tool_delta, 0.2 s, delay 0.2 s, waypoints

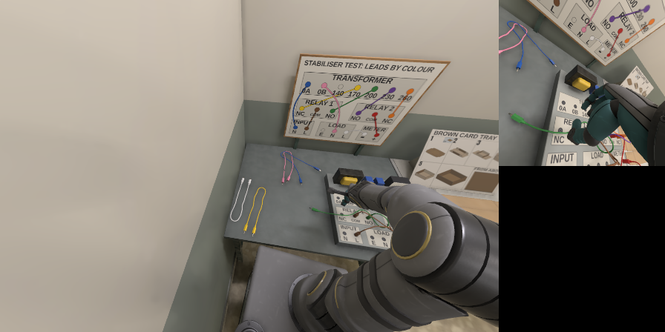R 380 592 322, 1 100 -1, 62 0 78, 13, tips 14 21 91, 14 57 91, 6 36 62. Base. Camera 765, 0 77 64, 100 0 0

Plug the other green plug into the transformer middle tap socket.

R518489544502521485501t500500500i500500500m500500499 B499500500
